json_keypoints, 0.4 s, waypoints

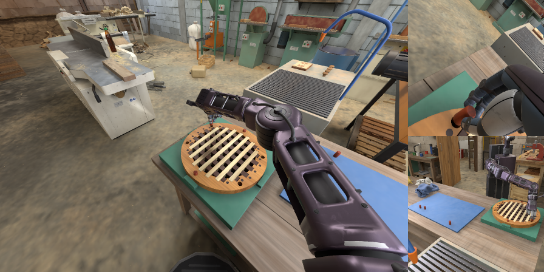R 686 -30 102, 7 3 -100, 88 -48 4, 7, tips 13 28 104, 21 50 106, 5 46 105, -8 36 47, -18 35 42. Base. Camera 134 0 537, 71 1 -70, 2 -100 0
{"arm": {"points": [678.3, -34.0, 221.4, 674.5, -23.6, 101.2, 698.3, -36.6, 102.4], "thumb": [12.6, 28.3, 104.3], "index": [20.6, 50.1, 105.8], "middle": [5.0, 45.8, 105.1], "ring": [-8.1, 36.1, 47.2], "little": [-18.4, 35.1, 42.4]}, "base": [0.0, 0.0, 0.000]}

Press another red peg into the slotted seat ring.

{"arm": {"points": [678.4, -29.6, 217.0, 676.9, -26.3, 96.7, 694.4, -35.9, 97.8], "thumb": [15.1, 38.4, 101.2], "index": [18.5, 40.2, 102.5], "middle": [5.0, 43.9, 104.3], "ring": [-8.2, 35.3, 47.1], "little": [-18.1, 35.1, 42.3]}, "base": [-0.1, -0.1, 0.000]}
